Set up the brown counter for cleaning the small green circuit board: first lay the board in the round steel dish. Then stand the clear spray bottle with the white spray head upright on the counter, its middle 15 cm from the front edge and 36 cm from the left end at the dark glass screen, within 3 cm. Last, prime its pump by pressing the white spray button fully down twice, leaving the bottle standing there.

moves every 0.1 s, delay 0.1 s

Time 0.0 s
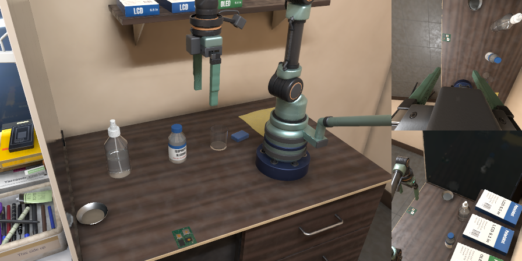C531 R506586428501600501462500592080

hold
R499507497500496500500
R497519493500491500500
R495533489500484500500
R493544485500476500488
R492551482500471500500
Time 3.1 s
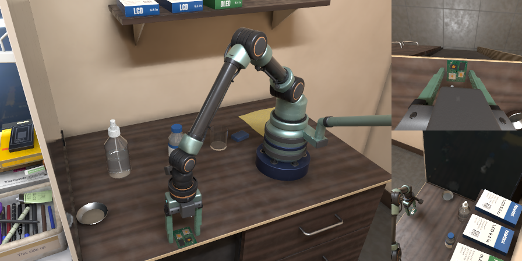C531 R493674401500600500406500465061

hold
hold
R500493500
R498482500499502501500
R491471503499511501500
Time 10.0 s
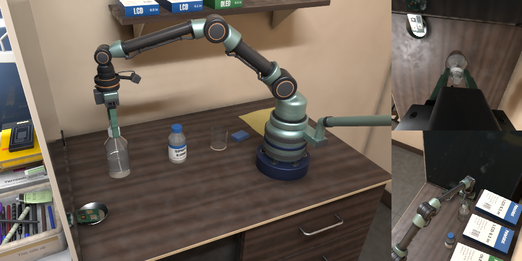C531 R440635468500600500462500592035

hold
R500500500500500500494
hold
hold
R502488499
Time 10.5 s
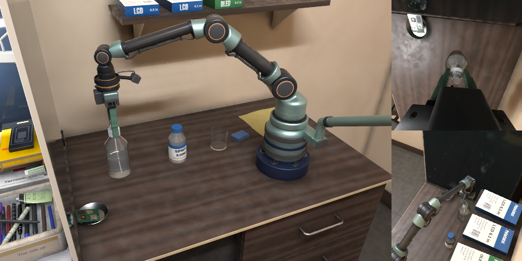C531 R440635468500600500462500592033

R507478497
R521477490
R538483483
R548490478
R551496478
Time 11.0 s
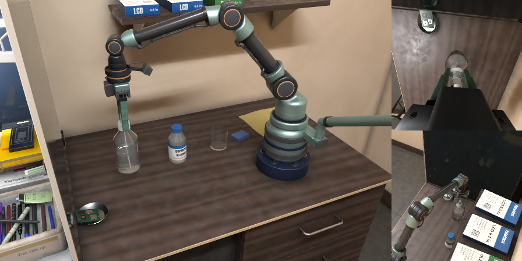C531 R451626463499600500462500592033

R552499477
R552500477
R551500477
R551500477
R551499477
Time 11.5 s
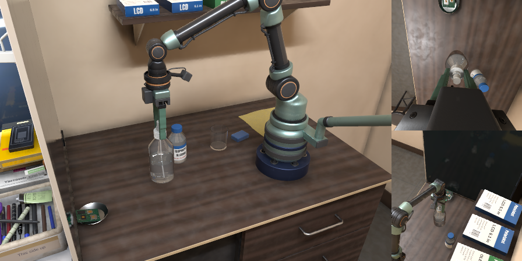C531 R479626450500600500462500592033

R552500477
R551502477
R547505478
R532511485
R516515492500500500500
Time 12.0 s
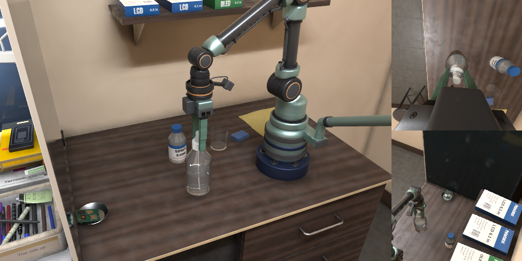C531 R503627439500600500462500592033

R506511497
hold
hold
hold
hold
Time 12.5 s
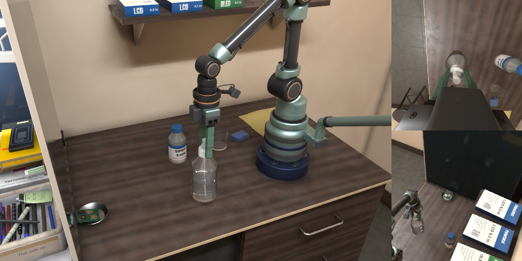C531 R507632437500600500462500592033

R500503500
R500507500
R500508500
R500507500
hold
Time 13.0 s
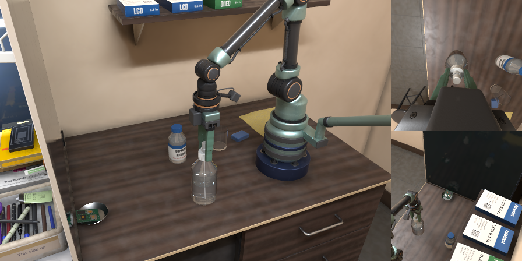C531 R507635437500600500462500592033

hold
R501504500500500500513
hold
hold
hold
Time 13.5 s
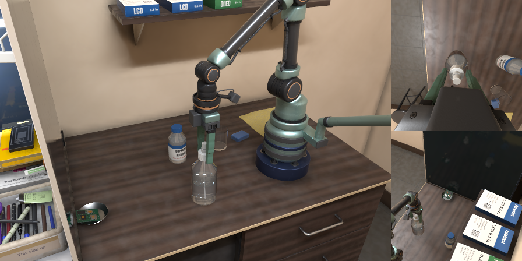C531 R507636437500600500462500592046

R500498500
R499492500
R499484500
R500474500
R500469500
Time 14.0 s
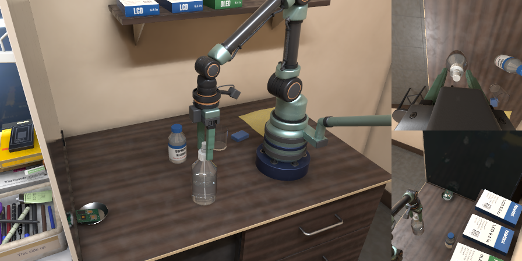C531 R507631437500600500462500592046

R500473500
R500481500
R500491500
hold
hold
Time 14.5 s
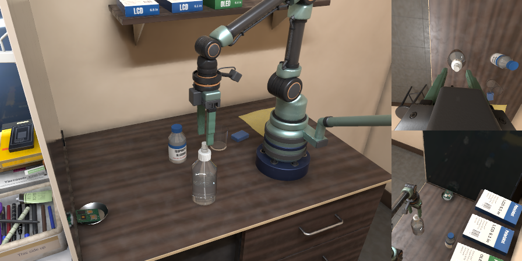C531 R507621437500600500462500592046

R500500500500500500461
hold
hold
hold
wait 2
R500506500
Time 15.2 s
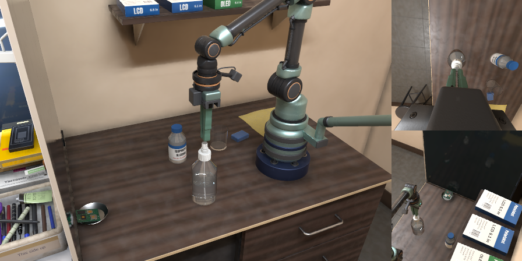C531 R507620437500600500462500592005

R500511500
R500512500
R500510500
R500508500
R501508500
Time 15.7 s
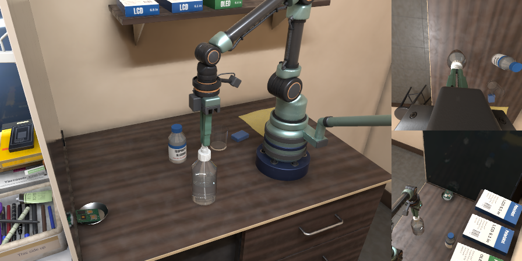C531 R507624437500600500462500592005

R501508501
hold
R500508500
hold
hold
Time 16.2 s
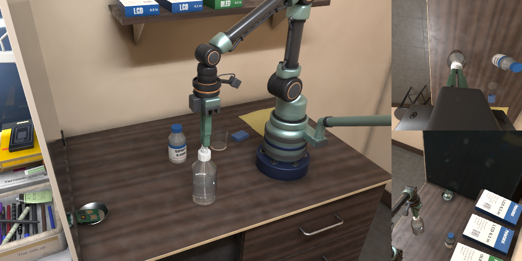C531 R507625437500600500462500592005

hold
R501509501
hold
hold
hold
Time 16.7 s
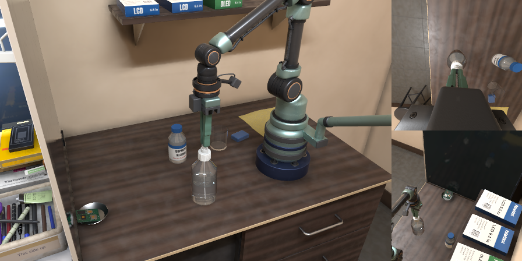C531 R507625437500600500462500592005

R501501500
R501494500
R500491500
R500492500
R500499500
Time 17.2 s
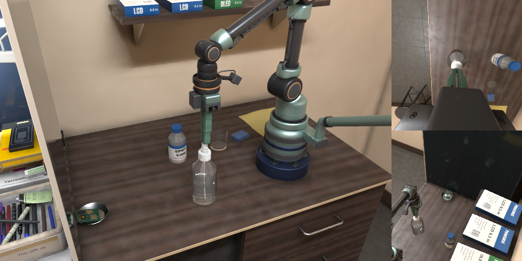C531 R507622437500600500462500592005

R500507500
R500510500
R500509500
R500508500
R500508500
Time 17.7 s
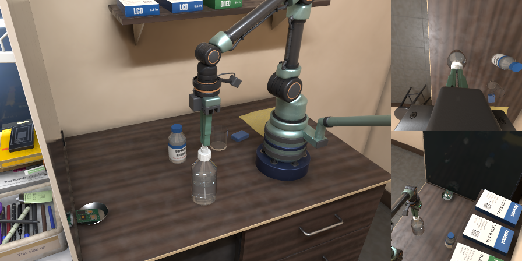C531 R507624437500600500462500592005

R500508500
hold
hold
R501497501
R501483501500500500540
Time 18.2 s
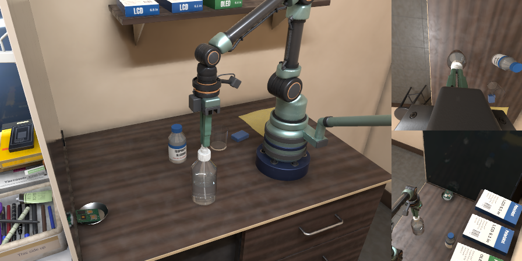C531 R507625437500600500462500592005

R500467500500500500540
R499456500500500500540
R500461500500500500540
R500472500
R500486500
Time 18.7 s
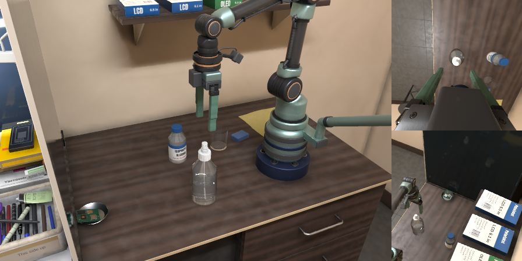C531 R507607437500600500462500592080

R500495500
hold
hold
hold
hold
hold
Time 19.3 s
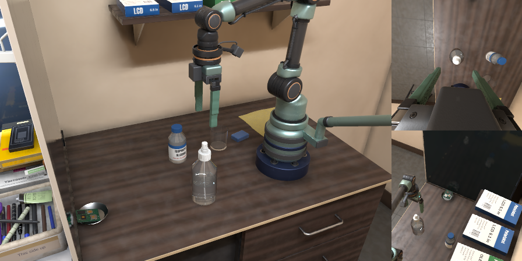C531 R507605437500600500462500592080

hold
hold
hold
hold
hold
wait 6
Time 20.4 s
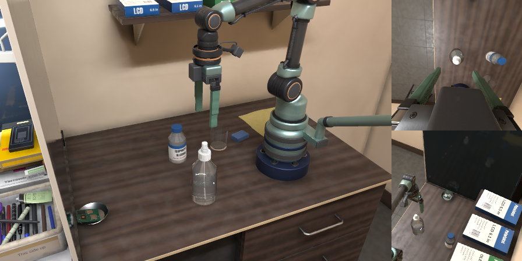C531 R507605437500600500462500592080

done
